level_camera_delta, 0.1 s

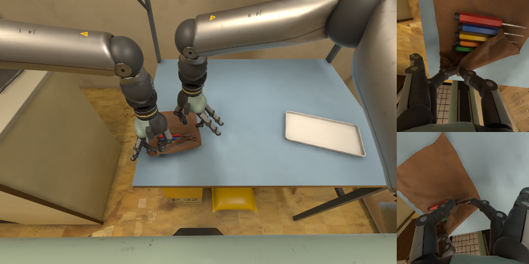R -25 507 392, -5 100 -4, 96 3 -29, 29, tips 0 -24 145, 23 102 130, 0 23 147, -23 102 130. L -125 511 291, 8 98 -17, 99 -5 14, 0, tips 0 0 143, 23 -84 143, 0 -16 145, -23 -85 142. Base. Camera 574, 0 82 57, 100 0 0

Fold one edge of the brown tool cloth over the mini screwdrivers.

R500495493500518500501t500499500i500500500m500500500r500501499 L498502494501500500500t500478485i500495496m500535480r500496497 B500500500
